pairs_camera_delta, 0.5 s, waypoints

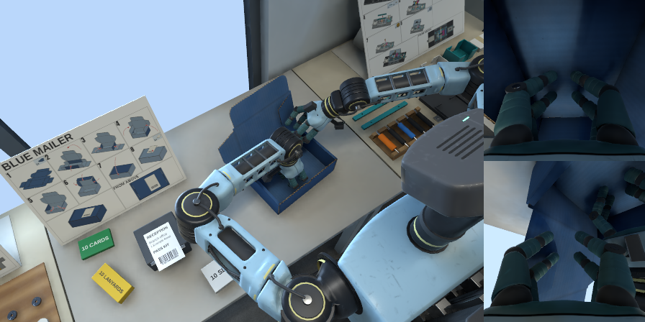R 154 -95 1037, -62 35 70, -10 85 -51, 30, tips 19 -23 131, 19 23 131, -19 23 131, -19 -16 129. L 154 49 1077, 19 43 88, -59 -67 45, 18, tips 18 16 130, 19 -18 130, -19 -20 131, -19 20 131. Base. Camera 1752, -6 -52 -85

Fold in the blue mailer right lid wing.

R: position x=+9 y=+4 z=-2 rotation rx=+0.0 ry=-0.3 rz=-0.4 grip=-1 middle middle_x=+0 middle_y=+0 middle_z=+0 ring ring_x=+0 ring_y=-14 ring_z=+3 | L: position x=+0 y=+5 z=+9 rotation rx=+0.0 ry=+1.0 rz=-0.1 grip=+38 thumb thumb_x=+0 thumb_y=+22 thumb_z=+3 index index_x=+0 index_y=-17 index_z=+3 middle middle_x=+0 middle_y=-3 middle_z=+0 ring ring_x=+0 ring_y=+3 ring_z=+0 | base forward=+0 left=+0 turn_left=+0.0
